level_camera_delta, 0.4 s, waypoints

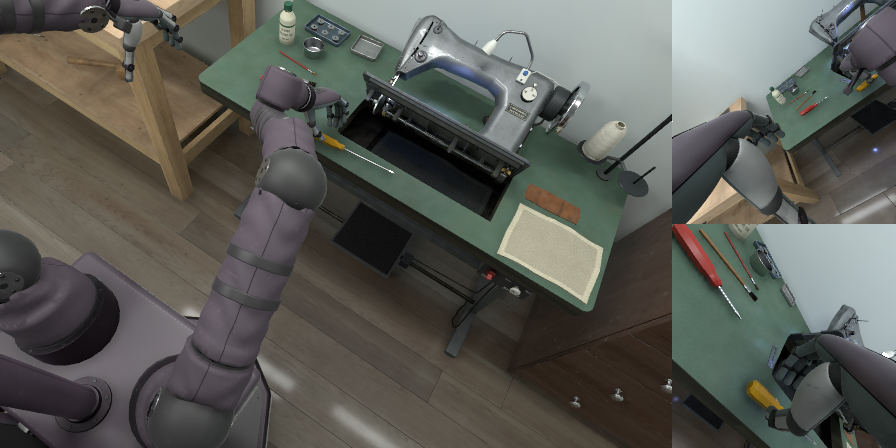R 90 840 748, 37 92 -12, 48 -8 88, 39, tips 15 15 140, 21 69 141, 4 69 141, -12 69 136, -27 73 121. L -294 645 720, 0 100 0, -53 0 -85, 114, tips 15 24 137, 21 -109 140, 4 -110 140, -12 -110 136, -28 -111 118. Camera 1646, 12 87 48, 99 -14 0

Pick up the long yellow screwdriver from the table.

R499535500500496500501t500500500i500500500m500500500r500500500l500500500 L501500500t500500500i500500500m500500500r500500500l500500501
